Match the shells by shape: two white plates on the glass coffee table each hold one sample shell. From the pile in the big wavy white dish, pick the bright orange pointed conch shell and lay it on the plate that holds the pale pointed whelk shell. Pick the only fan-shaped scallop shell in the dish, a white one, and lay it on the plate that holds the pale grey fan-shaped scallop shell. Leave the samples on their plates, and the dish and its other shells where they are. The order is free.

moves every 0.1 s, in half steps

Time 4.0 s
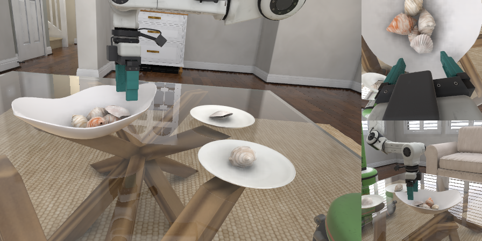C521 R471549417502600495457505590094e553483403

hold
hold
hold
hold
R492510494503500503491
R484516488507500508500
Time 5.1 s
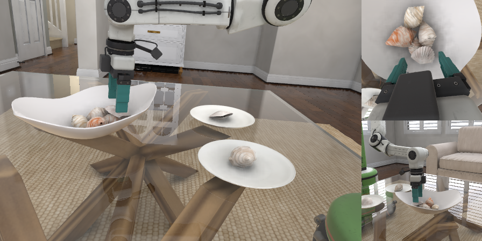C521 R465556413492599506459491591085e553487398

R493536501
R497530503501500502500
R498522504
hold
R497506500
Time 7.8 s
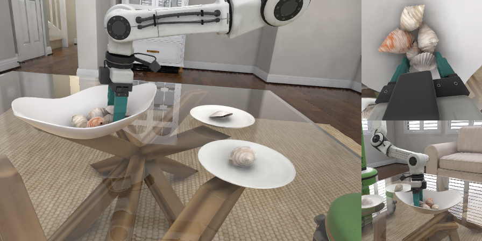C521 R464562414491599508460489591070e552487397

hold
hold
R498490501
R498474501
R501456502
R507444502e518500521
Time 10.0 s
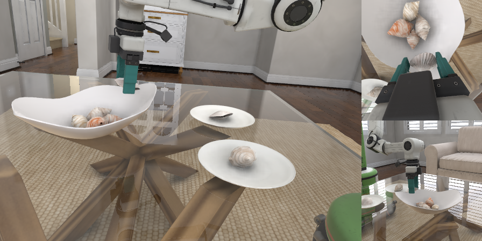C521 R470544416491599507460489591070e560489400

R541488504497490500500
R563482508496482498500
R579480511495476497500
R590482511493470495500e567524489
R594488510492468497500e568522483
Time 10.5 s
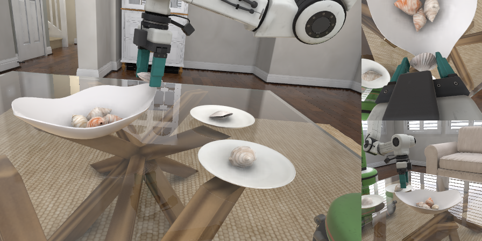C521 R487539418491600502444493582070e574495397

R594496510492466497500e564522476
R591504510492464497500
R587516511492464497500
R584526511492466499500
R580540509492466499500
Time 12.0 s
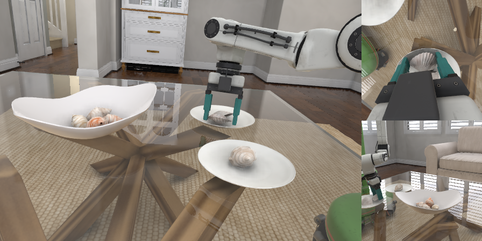C521 R536566423494598480404500527070e585505364

hold
hold
R498502501
R498502501500500500510
R498502501500500500509
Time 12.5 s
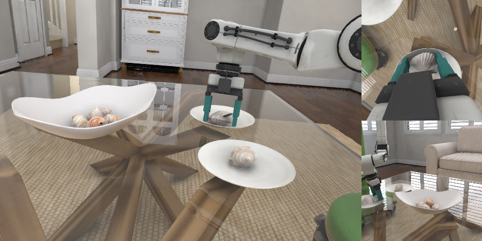C521 R536566423495598480404500527070e585505365

hold
hold
hold
hold
R500500500
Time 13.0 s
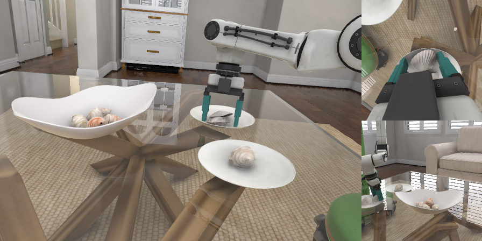C521 R536566423495598480404500527079e585505365

R498488501
R496472501
R479458494501496502500
R459450483503492500500
R437454470506488500500
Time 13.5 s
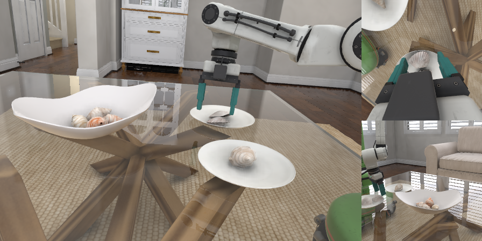C521 R530556421495598481403500524079e587505367

R423460464508484501500
R415464458508480501500
R415466460510478502500
R410470462510478502500
R409476463511476501500
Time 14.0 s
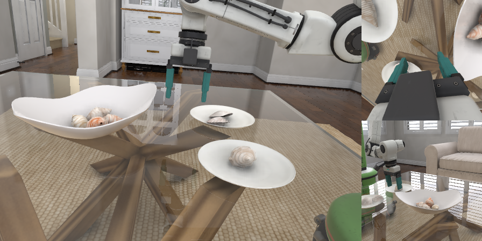C521 R507547411498599490400499505079e588501385

R407482464510476499500
R406490466510476499500
R401496470510474499500
R401504470510474499500
R401512472510476499500e404450536
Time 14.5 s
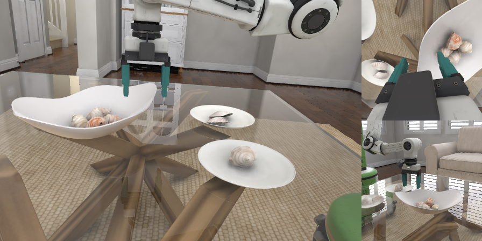C521 R482545402502600500402502482079e569492400

R402518474510480499500e401448523
R406520478507482499500
R415520482504484499500
R427518484504488499500
R438516488504492502500
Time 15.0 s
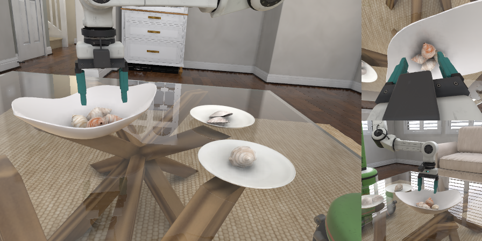C521 R460549396504600506405506468079e544480401

R459522493
R477526499
R491520502
hold
R498504501500500500500
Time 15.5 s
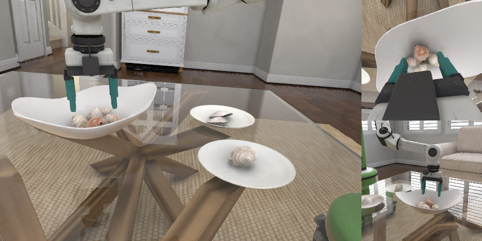C521 R456552395503600507406505467079e537477397

hold
hold
R500516503500500500485
R501532504
R500542503
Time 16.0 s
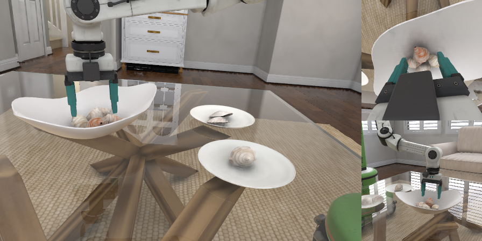C521 R456556396503600507406505467076e537477396

R500544503
R500542503
R501536502
R498528501
R498522501
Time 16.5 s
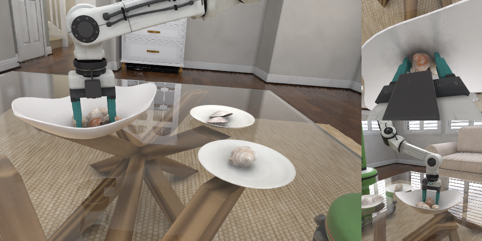C521 R457565396503600507406505467064e534477392

hold
R498506501
hold
hold
R498504501500500500467
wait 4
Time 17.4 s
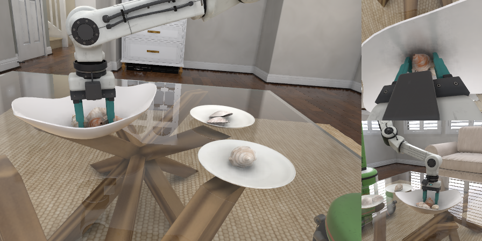C521 R457566397503600507406505467052e534477391

R497504500
hold
hold
hold
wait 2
R497488500
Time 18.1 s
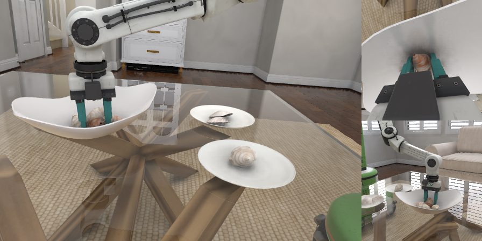C521 R457566396503600507406505467046e534477391

R498470501
R501448502
R506434498
R513432497e531502542
R522442494e532504536
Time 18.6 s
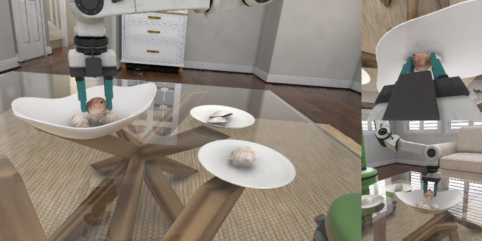C521 R458551396503600507406505467046e540478398

R526456493e529506527
R523468493
R513484497
R504496499
hold
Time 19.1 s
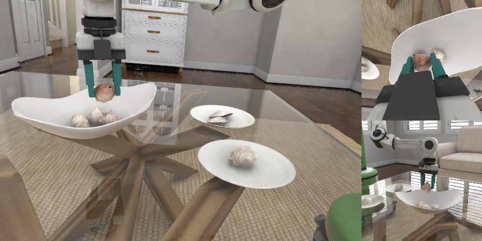C521 R463544395503600507406505467046e545480402

hold
R518500490500502500500
R541496477500504500500
R566496466499506498500
R582496460497510497500
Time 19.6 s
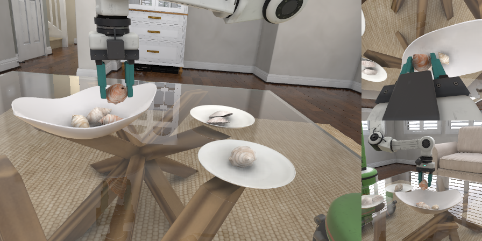C521 R473542389504600506405505470046e553485401

R594498452497512497500
R600502450497514497500
R602508450498514494500e584548447
R602514450498516494500e582544436
R592522454499514496500e578536440
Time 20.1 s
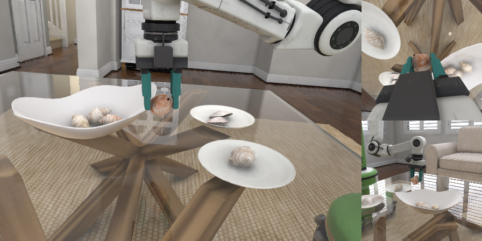C521 R498543376506600503402506483046e576499388

R582526457499514496500e567520470
R579532460499512496500e561500518
R583544461499512496500e561490539
R585552460498512494500e556484549
R579552460498510494500e538474565
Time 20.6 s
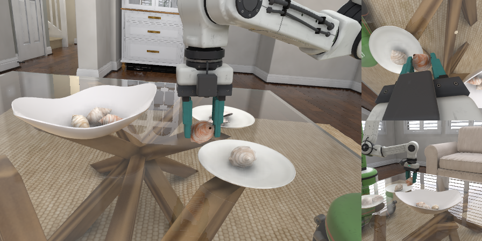C521 R519553365509600501401509494046e593500391

R569550466499508496500e523472565
R550550478
R531548486499504498500
R514542495499502498500
R504528499
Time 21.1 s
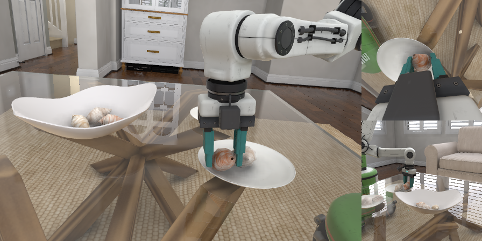C521 R528564361510599500401510498046e597496399

R501514502
hold
hold
R500502500
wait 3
R500504500500500500510
R500504500500500500509
hold
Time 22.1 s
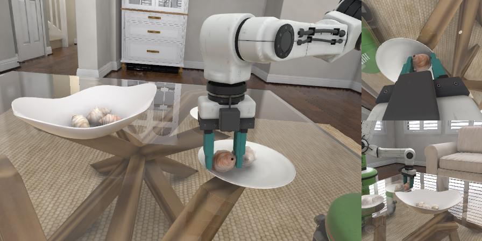C521 R528564361510599500401510497046e597496399

hold
hold
R498502501
hold
R500494500
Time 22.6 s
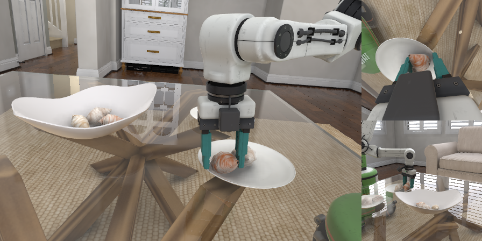C521 R528564361510599500401510497055e597496399

R499480498
R497462500e492490518
R494444500e479480537
R493432501e467472550
R487428501e457470551
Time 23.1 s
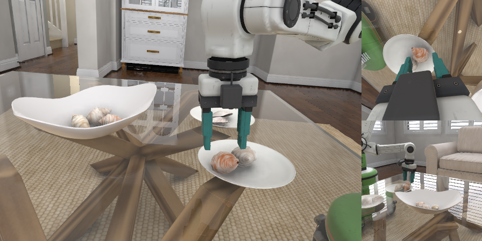C521 R527552361510599500401510497055e593492406

R483432502e453472544
R482442500e457474535
R483454499e458474531
R486466499e460472530
R490480501e472478522
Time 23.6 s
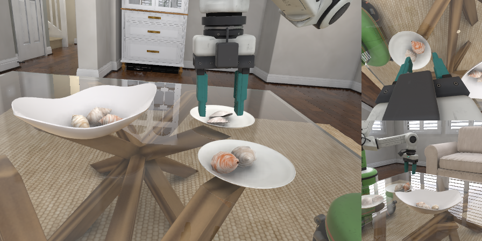C521 R523537361510599500401510497055e582485416

R496492501
hold
hold
R500504500
hold
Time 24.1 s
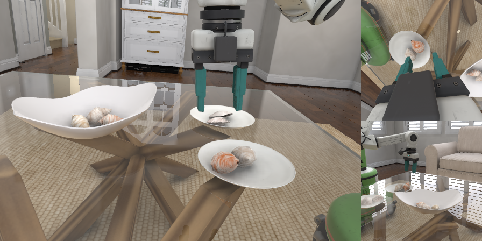C521 R522536361510599500401510497055e581484417

hold
hold
hold
hold
hold
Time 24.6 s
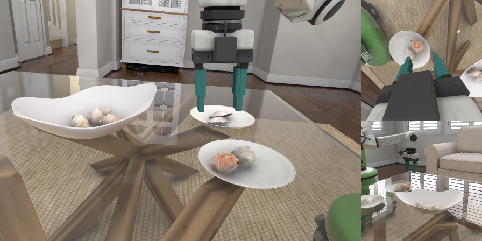C521 R522536361510599500401510497055e581484417

done
